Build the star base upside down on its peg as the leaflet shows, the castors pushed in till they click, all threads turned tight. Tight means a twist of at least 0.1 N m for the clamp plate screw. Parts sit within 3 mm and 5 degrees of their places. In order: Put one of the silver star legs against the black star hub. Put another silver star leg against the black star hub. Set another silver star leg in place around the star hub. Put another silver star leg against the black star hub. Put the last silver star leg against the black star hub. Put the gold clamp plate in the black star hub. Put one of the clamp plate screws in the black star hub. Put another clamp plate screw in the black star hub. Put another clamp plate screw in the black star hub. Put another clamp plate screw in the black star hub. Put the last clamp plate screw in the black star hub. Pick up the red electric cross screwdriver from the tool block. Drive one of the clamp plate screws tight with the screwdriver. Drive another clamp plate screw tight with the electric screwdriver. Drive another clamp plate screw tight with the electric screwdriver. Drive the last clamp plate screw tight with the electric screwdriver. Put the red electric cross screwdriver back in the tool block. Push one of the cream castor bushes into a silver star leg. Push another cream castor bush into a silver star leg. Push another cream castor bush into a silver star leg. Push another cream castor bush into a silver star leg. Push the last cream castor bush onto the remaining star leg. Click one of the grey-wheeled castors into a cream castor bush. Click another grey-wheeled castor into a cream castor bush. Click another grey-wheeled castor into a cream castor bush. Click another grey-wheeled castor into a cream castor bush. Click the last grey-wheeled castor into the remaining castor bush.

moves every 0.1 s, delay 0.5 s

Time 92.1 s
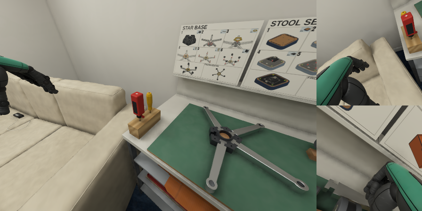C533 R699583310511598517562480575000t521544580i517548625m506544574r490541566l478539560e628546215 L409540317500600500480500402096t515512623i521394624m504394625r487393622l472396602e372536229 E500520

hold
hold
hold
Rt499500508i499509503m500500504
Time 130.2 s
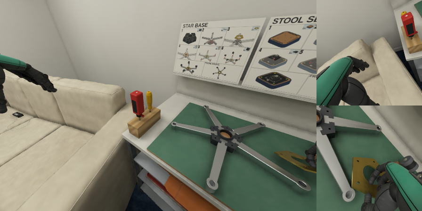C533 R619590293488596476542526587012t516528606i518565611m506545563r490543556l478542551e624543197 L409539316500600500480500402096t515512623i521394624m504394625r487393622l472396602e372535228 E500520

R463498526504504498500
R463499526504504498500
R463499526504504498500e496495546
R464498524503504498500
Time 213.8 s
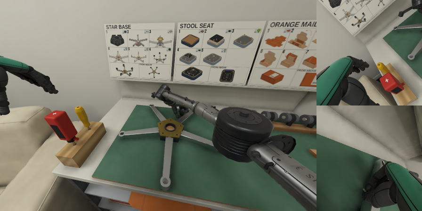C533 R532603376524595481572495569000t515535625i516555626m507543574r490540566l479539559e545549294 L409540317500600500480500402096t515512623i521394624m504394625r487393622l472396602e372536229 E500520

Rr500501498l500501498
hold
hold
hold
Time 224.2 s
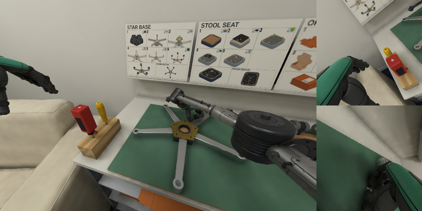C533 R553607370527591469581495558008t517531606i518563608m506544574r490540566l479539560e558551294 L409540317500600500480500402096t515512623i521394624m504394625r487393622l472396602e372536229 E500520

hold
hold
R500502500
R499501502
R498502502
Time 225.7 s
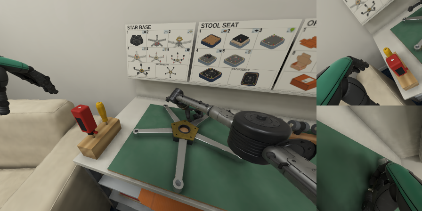C533 R552608371527591470582495558007t517531606i518563608m506543574r490540566l479539560e556552294 L409540317500600500480500402096t515512623i521394624m504394625r487393622l472396602e372536229 E500520

R502499498496498497500
R503500497
R503501497500500499500t500499500
R502502498
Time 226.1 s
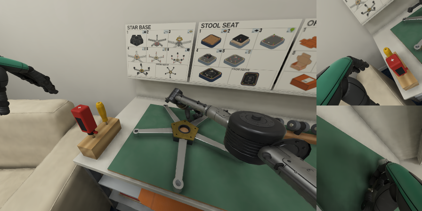C533 R553608370530589466580496560007t518531606i518563608m506543574r490540566l479539560e553552294 L409540317500600500480500402096t515512623i521394624m504394625r487393622l472396602e372536229 E500520

hold
Rt499499501
hold
hold
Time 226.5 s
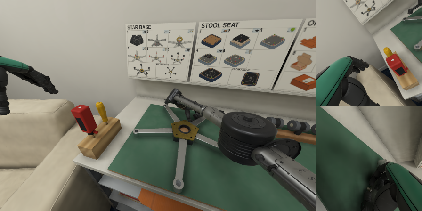C533 R554607369534586462578496562007t518531607i518563608m506543574r490540566l479539560e549552294 L409540317500600500480500402096t515512623i521394624m504394625r487393622l472396602e372536229 E500520

Rt499504500i500495500
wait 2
Rt500503500i500495500
hold
Ri500495500
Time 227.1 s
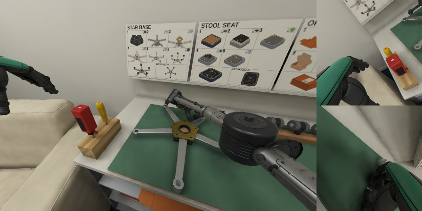C533 R554608369535586462578495562007t518531606i518563608m506543574r490540566l479539560e550552294 L409540317500600500480500402096t515512623i521394624m504394625r487393622l472396602e372536229 E500520

Rt500502500i501495500
Rt500499499i500499499
Rt501501498i501497498m500500498r500501498l500500498
Rt501502498m500500497r500500497l501500497
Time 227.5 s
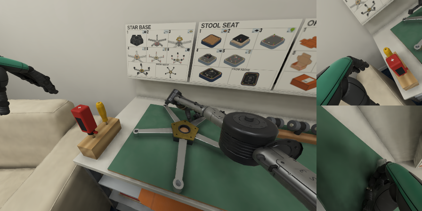C533 R554608369535586462579495562001t517534606i518559608m506543574r490540566l479539560e550552294 L409540317500600500480500402096t515512623i521394624m504394625r487393622l472396602e372536229 E500520

Rt501503499i501496499m500500497
Rt500503499m500500497r500500497l501501497
Rm500500497r500500497
Rt500504499m500500497l500500498
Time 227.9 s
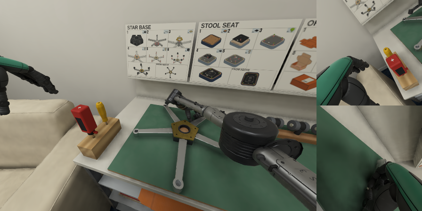C533 R554608369535586463579495562000t517535607i519556608m506543574r490540566l479539560e550552294 L409540317500600500480500402096t515512623i521394624m504394625r487393622l472396602e372536229 E500520

Rm500500497r500500497l500500498
Rm500500497l500500498
hold
Rt501504498i500496498m500500497r499501498l500501499
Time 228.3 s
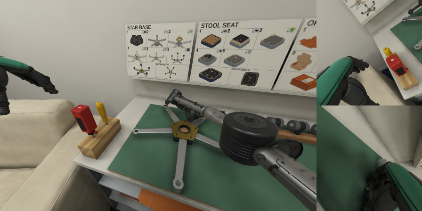C533 R554608369535586462579495562000t518535606i519556608m506543571r491540563l479539556e550552294 L409540317500600500480500402096t515512623i521394624m504394625r487393622l472396602e372536229 E500520

hold
hold
R499500500
R498499501m500501500r500502499
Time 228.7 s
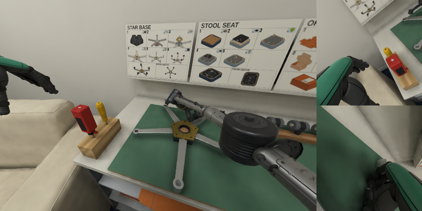C533 R554608369535586462579495562000t517535606i519556608m506544568r491540560l479540554e550552294 L409540317500600500480500402096t515512623i521394624m504394625r487393622l472396602e372536229 E500520

R496499503500498501500
R496499503501495501500
R496498504501494501500t501502499i500498499m500500501r500500501
R497499504501494501500m500500502r500499502l500500501
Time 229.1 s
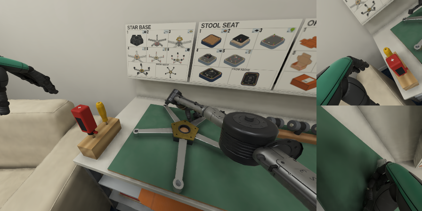C533 R554608369535586462579495562000t517535606i519556608m506544565r490541558l479541553e550552294 L409540317500600500480500402096t515512623i521394624m504394625r487393622l472396602e372536229 E500520

R496499504501494501500e507495501
R496499504501494501500m500500502r500499502l500499502
R496499504501494501500
R497500503501495501500
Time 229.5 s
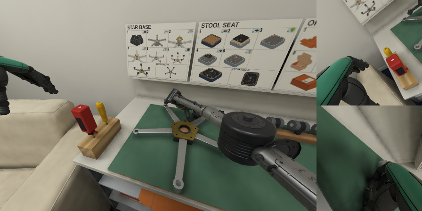C533 R553607370536586464576496564000t517535606i519556608m506544565r490543557l479541553e550552294 L409540317500600500480500402096t515512623i521394624m504394625r487393622l472396602e372536229 E500520

hold
hold
hold
R496499504501495501500
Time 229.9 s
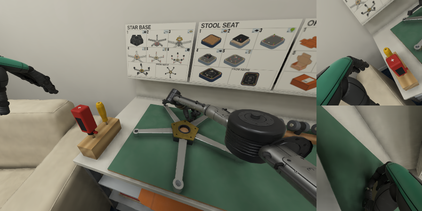C533 R551607372538587468570495571000t518535606i519556608m506544566r490541559l478541554e553550294 L409540317500600500480500402096t515512623i521394624m504394625r487393622l472396602e372536229 E500520

R493499508502491503500
R491499509502489504500
R490500509502489504500
R490500510503488504500
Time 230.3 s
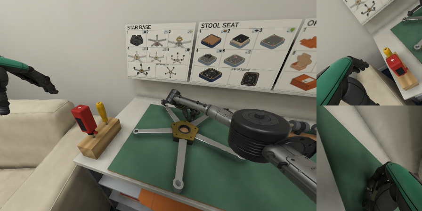C533 R550607373538588471567495574000t518535606i519556608m506544567r490541560l478540555e555550294 L409540317500600500480500402096t515512623i521394624m504394625r487393622l472396602e372536229 E500520

R490500511503488505500
R491499510503489504500
R492500508503490504500
R494501506502493503500
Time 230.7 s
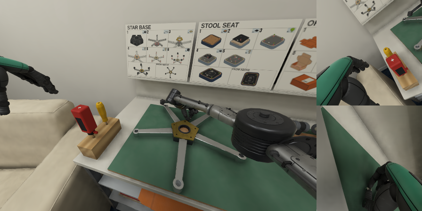C533 R547607376538590477559496581000t518535606i519556608m506544567r490541560l478540555e558550294 L409540317500600500480500402096t515512623i521394624m504394625r487393622l472396602e372536229 E500520

R498503503
R499503501500499500500
R500501500500499500500
hold
